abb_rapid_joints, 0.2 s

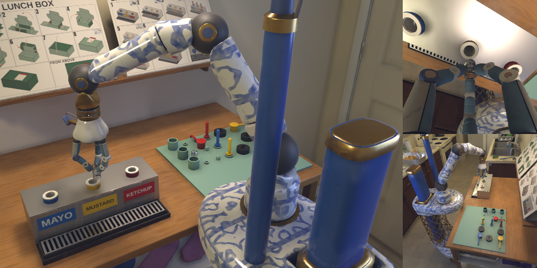R joints -25 30 32 92 -17 63 157, 380 364 188, 0 0 -100, -10 -100 0, 17, tips 0 -16 146, 14 8 146, -15 9 146. Torso joints 577. Base. Camera -550 630 790, 73 -49 -47, -54 -84 2
MoveAbsJ [-25.2,29.7,32.0,92.1,-16.8,63.1,157.1], vmax, fine, tool0;
g_MoveTo 16.9;
Set_thumb [0.0,-15.7,145.9];
Set_index [14.3,8.4,146.0];
Set_middle [-14.7,8.6,146.0];
Set_torso [577.5];
Set_base [0.0,0.0,0.0];

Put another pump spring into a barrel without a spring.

MoveAbsJ [-25.4,29.2,31.8,92.8,-17.2,62.0,157.5], vmax, fine, tool0;
g_MoveTo 2.4;
Set_thumb [0.0,-8.2,142.3];
Set_index [4.3,2.2,141.4];
Set_middle [-4.7,3.2,141.3];
Set_base [-0.1,-0.2,0.0];
